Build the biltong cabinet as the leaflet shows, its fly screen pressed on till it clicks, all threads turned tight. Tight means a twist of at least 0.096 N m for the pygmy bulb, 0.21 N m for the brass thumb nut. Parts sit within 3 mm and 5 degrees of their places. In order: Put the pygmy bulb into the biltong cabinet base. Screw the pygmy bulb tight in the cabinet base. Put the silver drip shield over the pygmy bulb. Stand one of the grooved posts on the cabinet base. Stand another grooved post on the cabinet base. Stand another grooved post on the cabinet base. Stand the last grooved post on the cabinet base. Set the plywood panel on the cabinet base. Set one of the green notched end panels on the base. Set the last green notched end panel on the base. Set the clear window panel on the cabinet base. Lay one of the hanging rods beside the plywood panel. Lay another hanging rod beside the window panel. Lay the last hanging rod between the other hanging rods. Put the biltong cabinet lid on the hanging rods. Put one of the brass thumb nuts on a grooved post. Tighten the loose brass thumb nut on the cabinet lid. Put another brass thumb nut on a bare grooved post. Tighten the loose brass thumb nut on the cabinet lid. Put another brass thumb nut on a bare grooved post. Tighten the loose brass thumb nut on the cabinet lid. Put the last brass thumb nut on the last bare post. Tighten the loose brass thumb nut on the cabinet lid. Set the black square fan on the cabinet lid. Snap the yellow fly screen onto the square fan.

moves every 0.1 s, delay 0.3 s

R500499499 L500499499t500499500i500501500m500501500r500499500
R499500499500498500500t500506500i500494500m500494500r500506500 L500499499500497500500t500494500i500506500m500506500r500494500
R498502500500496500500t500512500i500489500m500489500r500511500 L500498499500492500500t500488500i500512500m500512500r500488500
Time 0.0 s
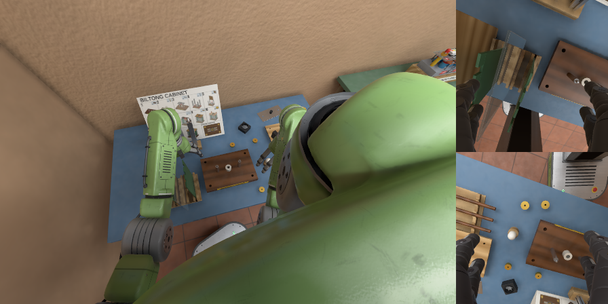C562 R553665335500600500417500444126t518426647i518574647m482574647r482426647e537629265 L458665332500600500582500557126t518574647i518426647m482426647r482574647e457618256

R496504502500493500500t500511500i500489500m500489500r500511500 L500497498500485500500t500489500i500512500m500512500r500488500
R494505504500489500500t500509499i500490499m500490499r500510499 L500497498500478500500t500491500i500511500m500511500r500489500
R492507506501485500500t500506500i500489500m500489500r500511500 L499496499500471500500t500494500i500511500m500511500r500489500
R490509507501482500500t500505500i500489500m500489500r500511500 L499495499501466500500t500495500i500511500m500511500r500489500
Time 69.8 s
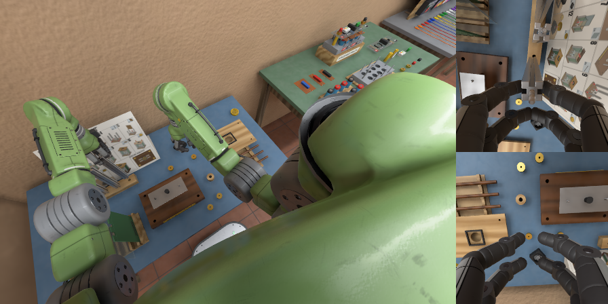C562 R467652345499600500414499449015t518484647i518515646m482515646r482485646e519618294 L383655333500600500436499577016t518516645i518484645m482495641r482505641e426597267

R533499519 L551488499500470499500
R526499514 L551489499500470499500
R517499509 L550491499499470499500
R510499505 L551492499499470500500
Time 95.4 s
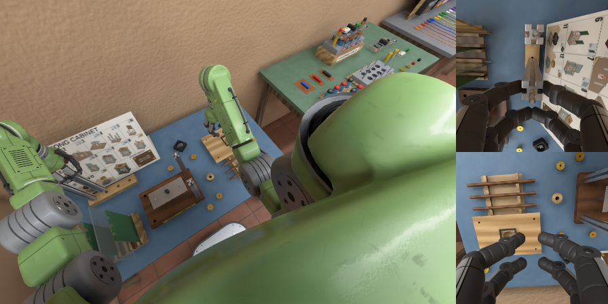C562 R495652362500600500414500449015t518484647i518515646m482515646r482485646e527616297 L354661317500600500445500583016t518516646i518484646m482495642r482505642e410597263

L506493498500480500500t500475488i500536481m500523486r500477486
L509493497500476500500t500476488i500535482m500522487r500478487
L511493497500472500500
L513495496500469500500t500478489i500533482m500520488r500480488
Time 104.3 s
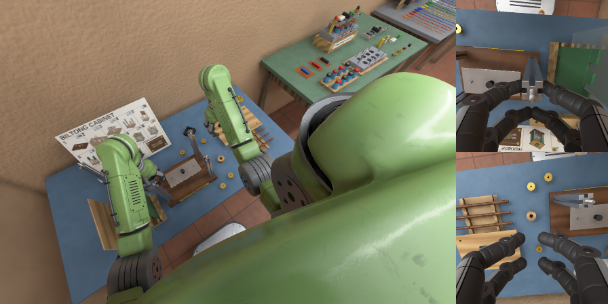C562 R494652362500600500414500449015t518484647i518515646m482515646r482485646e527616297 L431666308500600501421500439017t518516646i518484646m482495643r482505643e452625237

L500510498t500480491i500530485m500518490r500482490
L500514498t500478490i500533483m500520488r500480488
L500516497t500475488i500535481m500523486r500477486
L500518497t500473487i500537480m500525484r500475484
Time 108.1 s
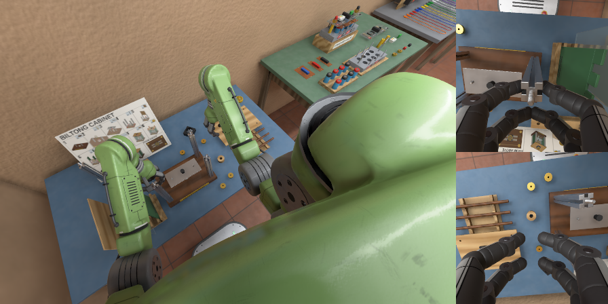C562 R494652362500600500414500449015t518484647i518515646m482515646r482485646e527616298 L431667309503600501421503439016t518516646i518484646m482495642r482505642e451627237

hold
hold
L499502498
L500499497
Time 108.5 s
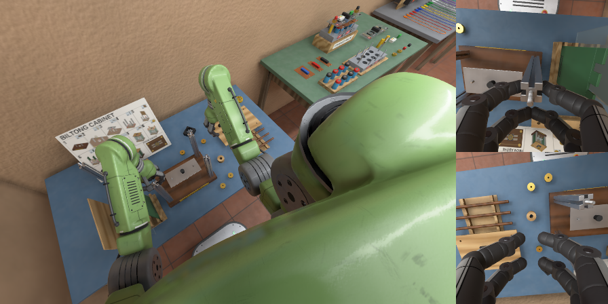C562 R494652362500600500414500449015t518484647i518515646m482515646r482485646e526617298 L431667310502600502421503439016t518516646i518484645m482495642r482505642e451627238

L501498497
L502498496
L502501496
L502503498
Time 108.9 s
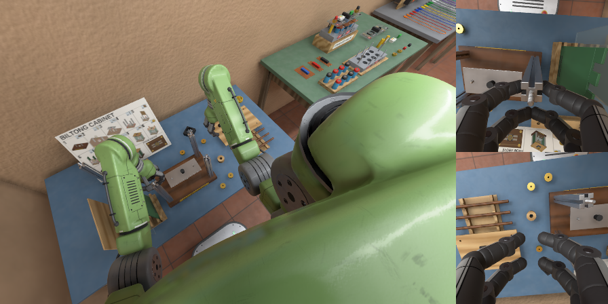C562 R494652362500600500414500449015t518484647i518515646m482515646r482485646e527616298 L431667309503600501421503439016t518516646i518484646m482495642r482505642e451626238

L501504499
L500503499t500474487i500536480m500524485r500476485
hold
hold
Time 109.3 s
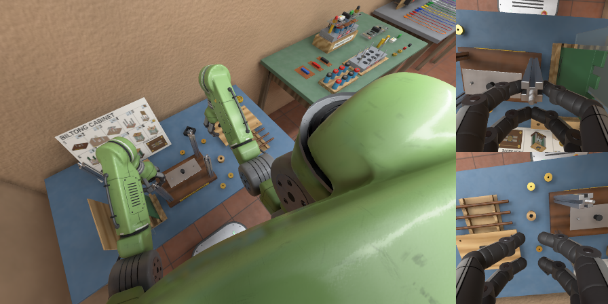C562 R494652362500600500414500449015t518484647i518515646m482515646r482485646e527616297 L432668308502600502421503439016t518516646i518484646m482495642r482505642e452627236

hold
hold
L501503499
L501507499
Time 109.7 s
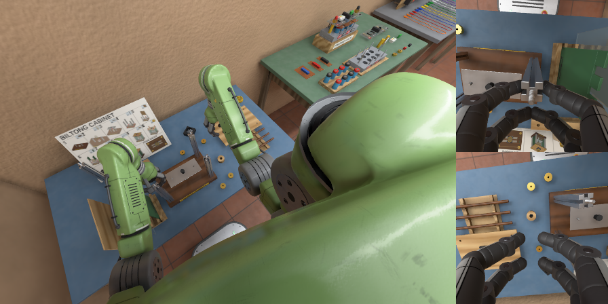C562 R494652362500600500414500449015t518484647i518515646m482515646r482485646e527616297 L432669308502600502421503439016t518516646i518484646m482495642r482505642e452628236

L500508499
L500506499
L500503499
hold
hold
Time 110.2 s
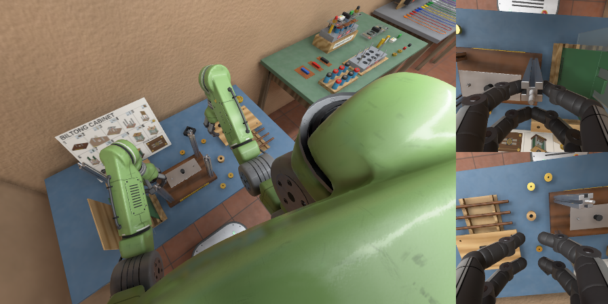C562 R494652362500600500414500449015t518484647i518515646m482515646r482485646e527616297 L432671308502600501421503439016t518516646i518484646m482495642r482505642e452629236

hold
L500501499t500481492i500528487m500518490r500482490
L500499498t500493498i500510497m500507497r500493497
Lt500501500i500500501m500499500r500501500
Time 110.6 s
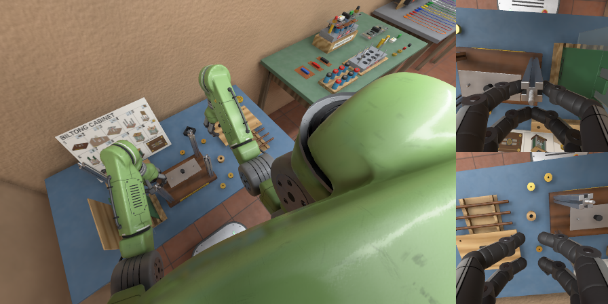C562 R494652362500600500414500449015t518484647i518515646m482515646r482485646e527616298 L431672309502600502421503439016t518516646i518484646m482495642r482505642e452629236

L501499498i500499500
L501499499t500501499i500499499m500499499r500501499
L500499499t500501499i500498499m500499499r500502499
Lt500505500i500495500m500492501r500508501
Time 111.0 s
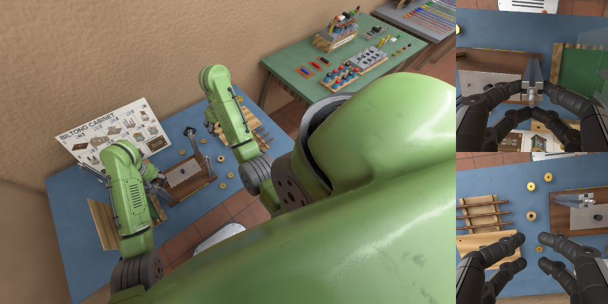C562 R494652362500600500414500449015t518484647i518515646m482515646r482485646e527616297 L431671308503600502421503439019t518517647i518483646m482494643r482506643e452629236

Lt500508500i500492500m500486503r500514503
Li500494500m500486503r500514503
Lt500502500i500498500m500490502
L500498499m500494502r500506502
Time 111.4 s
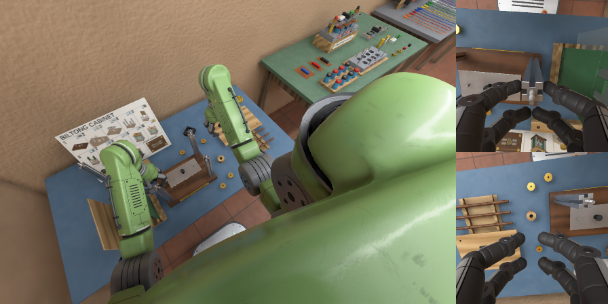C562 R494652362500600500414500449015t518484647i518515646m482515646r482485646e527616297 L431671308502600502421503439024t518520646i518480646m482491643r482509643e452629236

L500491499r500503501
L500482499
L500472499m500499500r500501500e499482502
L500467498e499474502
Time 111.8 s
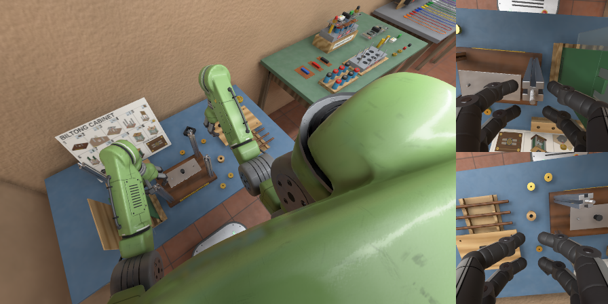C562 R494652362500600500414500449015t518484647i518515646m482515646r482485646e527616297 L431671308502600502421503439035t518526646i518475646m482477646r482523646e452629236

L499471498500501500500e499475502
L496479499500503500500t500501501i500499501m500499500r500501500e498479503
L489483502500508500500e496479506
L479485506500515501500r500501500e492478511
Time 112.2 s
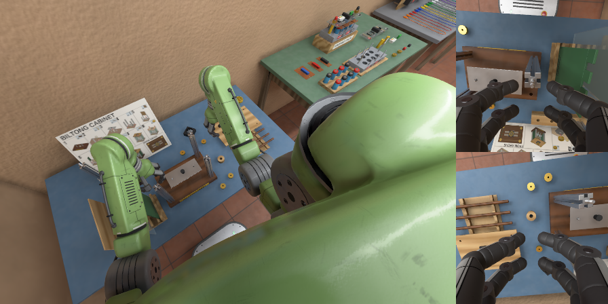C562 R494653362500600500414500449015t518484647i518515646m482515646r482485646e527617297 L431661308502600502421503439034t518525646i518475646m482475647r482525646e452623237

L465489510500523501500
L452492513500530501500
L443496515500534501500
L439499516500536501500
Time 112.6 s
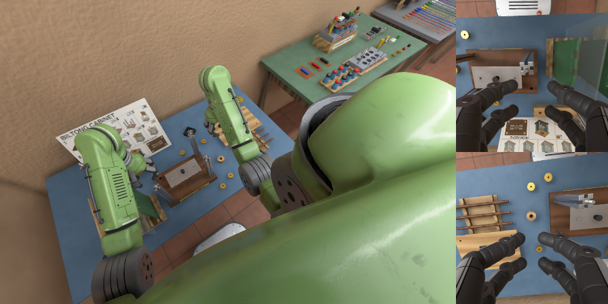C562 R494653362500600500414500449015t518484647i518515646m482515646r482485646e527617298 L426654310502600501414503449036t518526647i518474647m482475647r482525646e450613239

L439501516500537501500
L442502515501536501500
L450503513501531501500
L457503512501526502500
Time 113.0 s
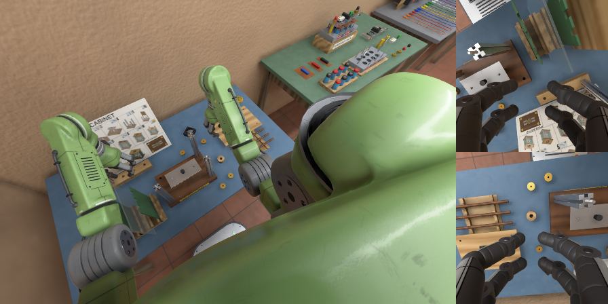C562 R494653362500600500414500449015t518484647i518515646m482515646r482485646e527617297 L404652316502600500400502494036t518526647i518474647m482474647r482526646e439606250

L465503510501522502500
L470503509502519502500
L466504510502521501500
L460505512501525501500e471485520
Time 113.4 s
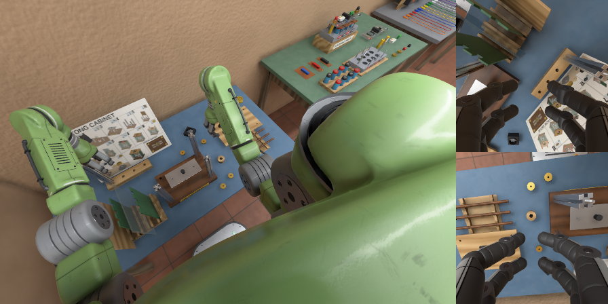C562 R494653362500600500414500449015t518484647i518515646m482515646r482485646e527617297 L382653321502600498408502539036t518526647i518474647m482474647r482526646e427599260

L461505512501524501500
L467505510501520501500
L477502506501514501500
L487501503501509501500
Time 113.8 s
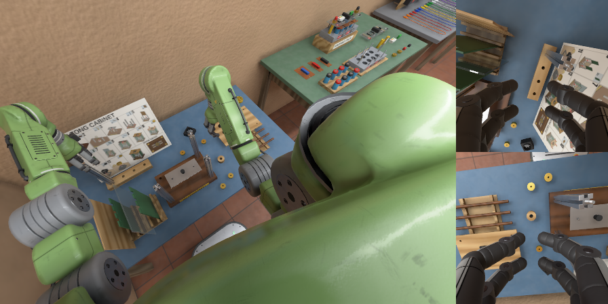C562 R494652362500600500414500449015t518484647i518515646m482515646r482485646e527617297 L367655326501600499426501567036t518526647i518474647m482474647r482526646e416592267

L496500501
Le500508500
hold
hold
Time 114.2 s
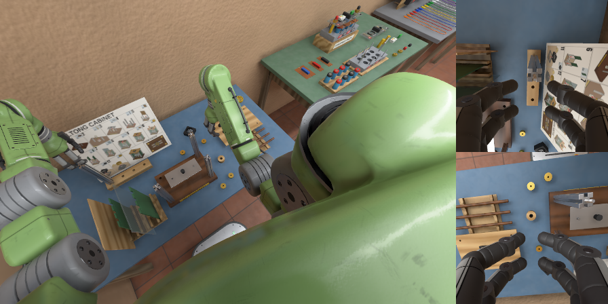C562 R495652362500600500414500449015t518484647i518515646m482515646r482485646e528616297 L356656329501600499442501582036t518526647i518474647m482474647r482526646e408586272

L501507500500498501500
L501515500500497501500
L502519499501497500500
L501519499501498500500
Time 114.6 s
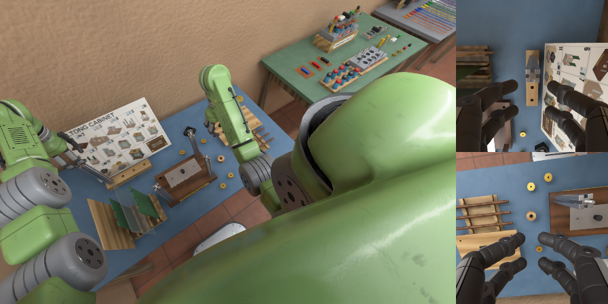C562 R494652362500600500414500449015t518484647i518515646m482515646r482485646e527616297 L356656329500600500443500582036t518526647i518474647m482474647r482526646e408587272

L502520499
L502519499t500496500i500504500m500503500r500497500
L501515499t500491500i500509500m500508500r500492500
L501510498t500493500i500506500m500506500r500494500
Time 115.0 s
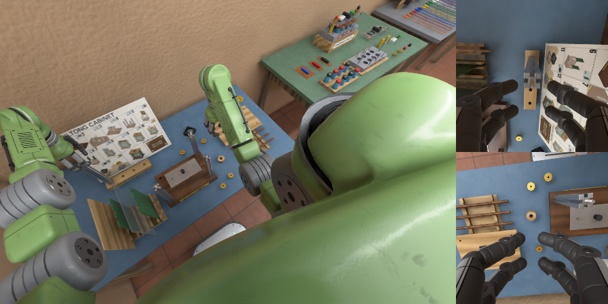C562 R495652362500600500414500449015t518484647i518515646m482515646r482485646e527616297 L356664330500600500440500580036t518526647i518474647m482474647r482526646e408590273

L501504499t500490497i500514495m500514496r500487496
Lt500479491i500530486m500529487r500471487
Lt500470483i500542474m500540475r500460475
Lt500468482i500543472m500533478r500467478
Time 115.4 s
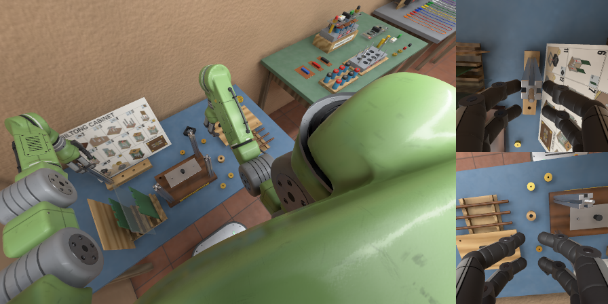C562 R495652362500600500414500449015t518484647i518515646m482515646r482485646e527616297 L356670330500600500440500580023t518519647i518480647m482480647r482520647e407592273

Lt500468482i500543472r500471481
hold
hold
hold
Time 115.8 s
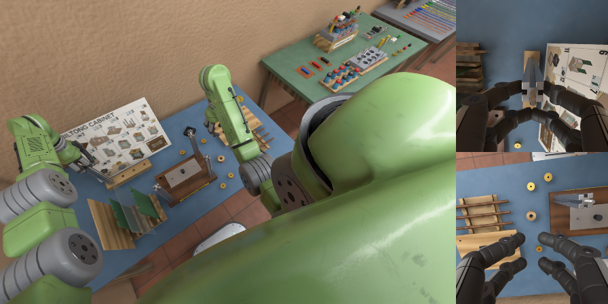C562 R495652362500600500414500449015t518484647i518515646m482515646r482485646e528616297 L356671330500600500440500580016t518516646i518484645m482495641r482505640e407592274

hold
L502497497
L503497497
hold
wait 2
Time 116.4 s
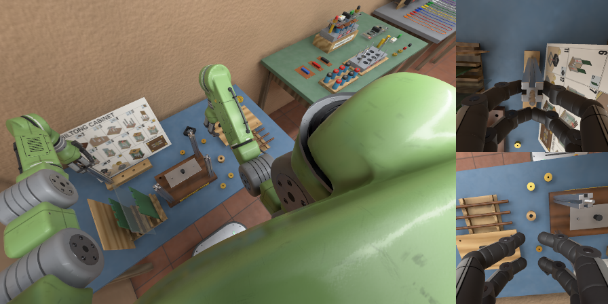C562 R495652362500600500414500449015t518484647i518515646m482515646r482485646e528616297 L356671330500600500440500580016t518516646i518484645m482495641r482505641e407592273

L502491499
L501484499
L501478498
L502474497
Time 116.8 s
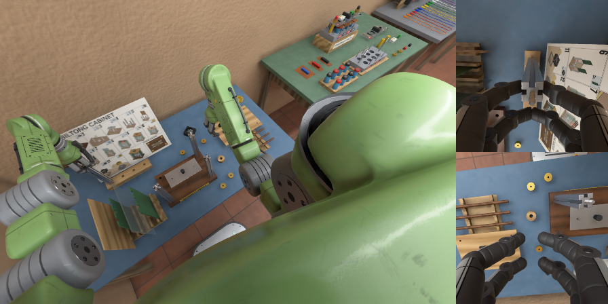C562 R495652362500600500414500449015t518484647i518515646m482515646r482485646e528616297 L356671329500600500440500580016t518516646i518484645m482495641r482505641e407592273

L503475498
L506481499
L515485499
L524485500
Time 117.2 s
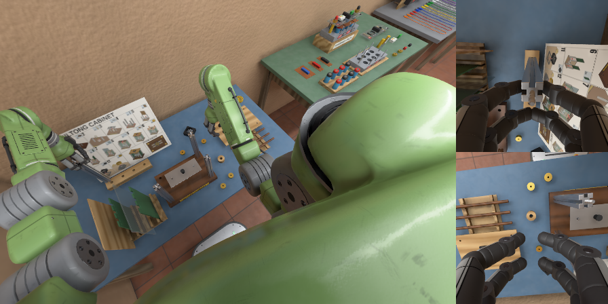C562 R495652362500600500414500449015t518484647i518515646m482515646r482485646e528616297 L356661329500600501440499580016t518516646i518484645m482495641r482505641e408591272

L536490502
L545495503
L551501504499499500500
L552504505
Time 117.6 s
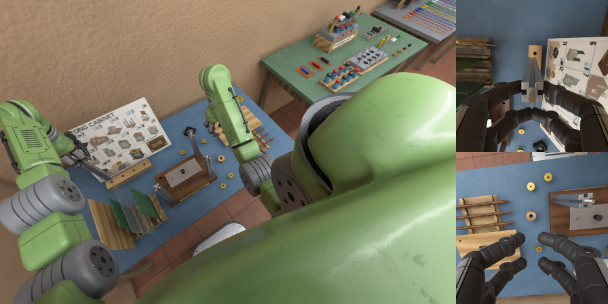C562 R495652362500600500414500449015t518484647i518515646m482515646r482485646e528616297 L363655330500600501440499580016t518516646i518484645m482495641r482505641e413592270

L552507505
L550508505
L550509505
L548509504
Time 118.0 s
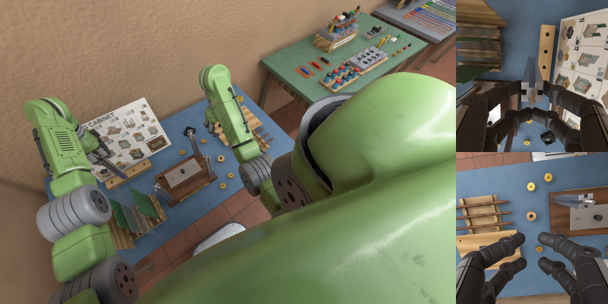C562 R494652362500600500414500449015t518484647i518515646m482515646r482485646e527616297 L384656333499600500439499579016t518516646i518484645m482495641r482505641e425598268

L544508503
L538506502
L530504501
L524503501
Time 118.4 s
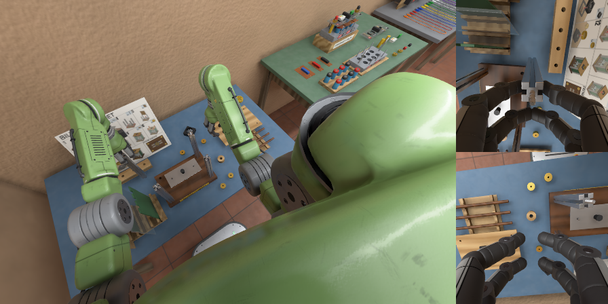C562 R494652362500600500414500449015t518484647i518515646m482515646r482485646e527616297 L405661335499600500439500579016t518516646i518484645m482495641r482505641e436605265

L516502500
L509500499
L504499499
L502499499
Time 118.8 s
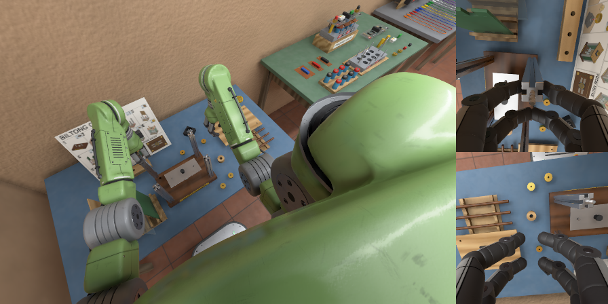C562 R494652362500600500414500449015t518484647i518515646m482515646r482485646e527616297 L417663336499600500439500579016t518516646i518484645m482495641r482505641e442608263

hold
hold
hold
hold
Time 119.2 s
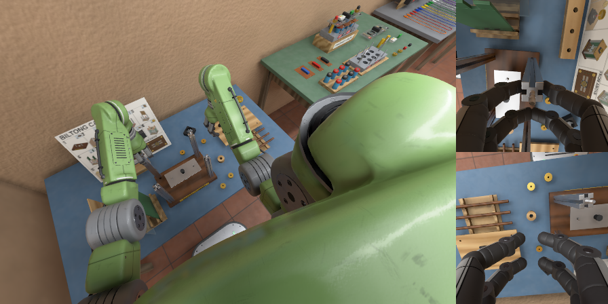C562 R494652362500600500414500449015t518484647i518515646m482515646r482485646e527616297 L418663336500600500439500579016t518516646i518484645m482495641r482505641e443608263

L499499499
L498500499
hold
L500499499
